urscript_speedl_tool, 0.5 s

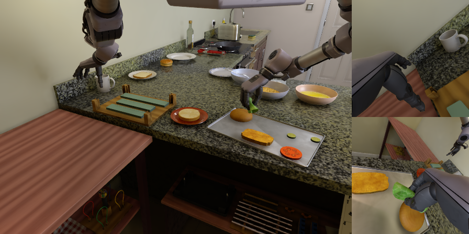R 316 438 913, 0 100 0, -99 0 -17, 0, tips 15 36 124, 21 52 125, 5 51 125, -11 47 122, -28 49 109. L -405 367 1066, -21 97 8, 84 22 -49, 96, tips 15 12 123, 26 -105 124, 5 -106 125, -16 -106 122, -40 -102 103. Base. Camera 530, 0 47 88, 100 1 0

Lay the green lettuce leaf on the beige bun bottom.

speedl(in_tool([-0.105, 0.220, -0.006, 0.00, 0.00, 0.00]), a=5) # right
rq_move(254) # right
set_thumb([0.000, 0.000, 0.000]) # right
set_index([0.000, 0.000, 0.000]) # right
set_middle([0.000, 0.000, 0.000]) # right
set_ring([0.000, 0.000, 0.000]) # right
set_little([0.000, 0.000, 0.000]) # right
speedl(in_tool([0.000, 0.000, 0.000, 0.00, 0.00, 0.00]), a=5) # left
rq_move(0) # left
set_thumb([0.000, 0.000, 0.000]) # left
set_index([0.000, 0.000, 0.000]) # left
set_middle([0.000, 0.000, 0.000]) # left
set_ring([0.000, 0.000, 0.000]) # left
set_little([0.000, 0.000, 0.000]) # left
set_base([0.000, 0.000, 0.000])
